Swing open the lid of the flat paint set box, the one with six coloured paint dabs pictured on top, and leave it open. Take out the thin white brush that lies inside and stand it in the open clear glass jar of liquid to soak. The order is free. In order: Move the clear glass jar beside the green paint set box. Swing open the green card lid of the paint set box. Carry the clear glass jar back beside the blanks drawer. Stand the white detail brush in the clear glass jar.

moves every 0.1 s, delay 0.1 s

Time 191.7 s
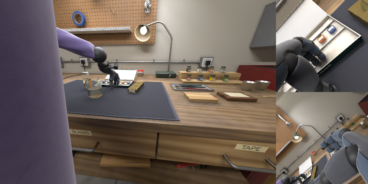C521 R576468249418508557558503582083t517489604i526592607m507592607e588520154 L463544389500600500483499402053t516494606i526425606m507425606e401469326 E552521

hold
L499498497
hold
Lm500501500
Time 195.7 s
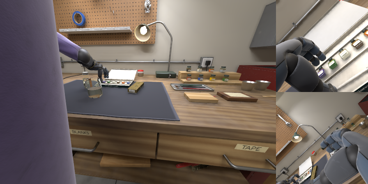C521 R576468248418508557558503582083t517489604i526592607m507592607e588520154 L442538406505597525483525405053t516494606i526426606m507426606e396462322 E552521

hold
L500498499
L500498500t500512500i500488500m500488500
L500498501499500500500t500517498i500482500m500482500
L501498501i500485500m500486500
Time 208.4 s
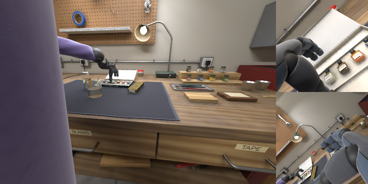C521 R576468248418508557558503582083t517489604i526592607m507592607e588520154 L459538411504597524482524404082t516511604i526408607m507408607e401482326 E552521

L512498494
L511498494502500500500
L507497496502500500500
hold
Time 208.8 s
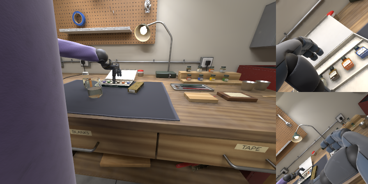C521 R576468248418508557558503582083t517489604i526592607m507592607e588520154 L465538409505596527483527405082t516511604i526408607m507408607e402485327 E552521

hold
hold
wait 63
L498502498
L496505497
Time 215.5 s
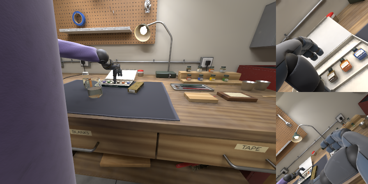C521 R576468248418508557558503582083t517489604i526592607m507592607e588520154 L465537409505596527483527405082t516511604i526408607m507408607e402485326 E552521

L496505498
L498503498
L499502498
L499501498
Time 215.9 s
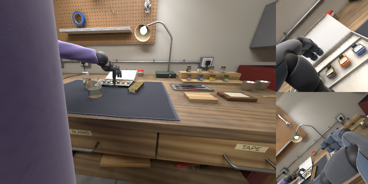C521 R576468249418508557558503582083t517489604i526592607m507592607e588520154 L464540409505596527483527405082t516511604i526408607m507408607e402485326 E552521

L499501499
hold
hold
L499499498
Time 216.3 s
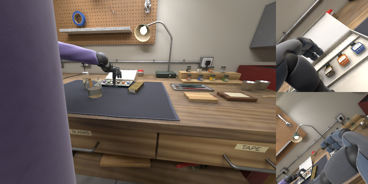C521 R576468248418508557558503582083t517489604i526592607m507592607e588520154 L464541409505596527483527405082t516511604i526408607m507408607e402486326 E552521

Lt501500500
hold
hold
hold
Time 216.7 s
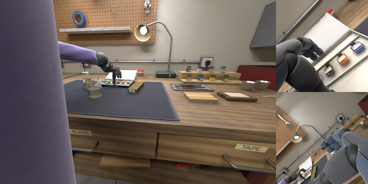C521 R576468248418508557558503582083t517489604i526592607m507592607e588520154 L463541409505596527483527405082t517511604i526408607m507408607e402486326 E552521

hold
hold
hold
Lt500500499
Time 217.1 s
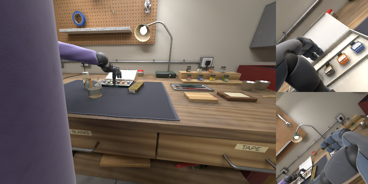C521 R576468249418508557558503582083t517489604i526592607m507592607e588520154 L463541409505596527483527405082t517511604i526408607m507408607e402486326 E552521

hold
hold
Lt500499500
Lt499498500
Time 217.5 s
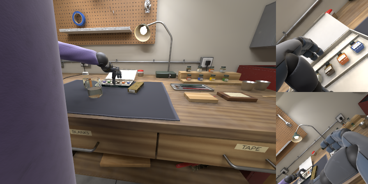C521 R576468249418508557558503582083t517489604i526592607m507592607e588520154 L463541409505596527483527405082t517510603i526408607m507408607e402486326 E552521

Lt501497501
Lt502497501
Lt502497501
hold
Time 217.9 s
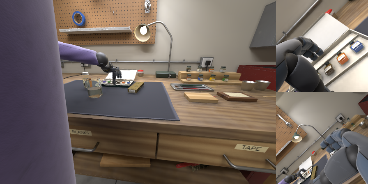C521 R576468248418508557558503582083t517489604i526592607m507592607e588520154 L463541409505596527483527405082t518507604i526408607m507408607e402486326 E552521

hold
hold
hold
hold
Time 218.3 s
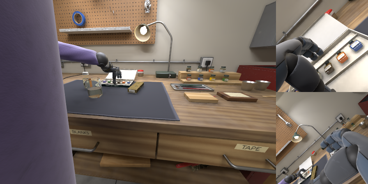C521 R576468249418508557558503582083t517489604i526592607m507592607e588520154 L463541409505596527483527405082t519506604i526408607m507408607e402486326 E552521

Lt499500500
hold
hold
hold
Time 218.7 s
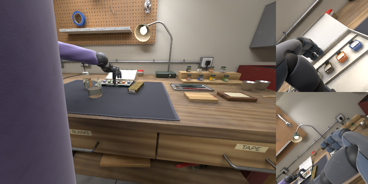C521 R576468248418508557558503582083t517489604i526592607m507592607e588520154 L463541409505596527483527405082t518505604i526408607m507408607e402486326 E552521

hold
hold
hold
hold
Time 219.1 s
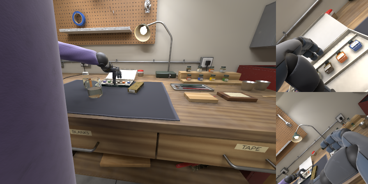C521 R576468248418508557558503582083t517489604i526592607m507592607e588520154 L463541409505596527483527405082t518505604i526408607m507408607e402486326 E552521

hold
hold
hold
hold
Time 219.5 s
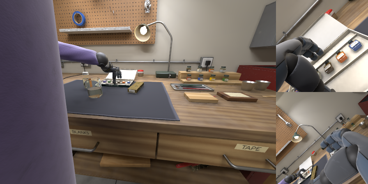C521 R576468248418508557558503582083t517489604i526592607m507592607e588520154 L463541409505596527483527405082t518505604i526408607m507408607e402486326 E552521

Lt499500500
hold
Lt499503500
Lt500505500
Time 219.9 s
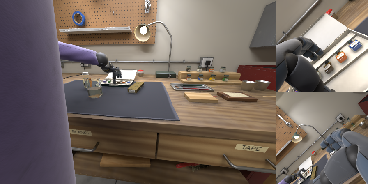C521 R576468248418508557558503582083t517489604i526592607m507592607e588520154 L463541409505596527483527405082t517506604i526408607m507408607e402486326 E552521

hold
Lt500503500
hold
hold
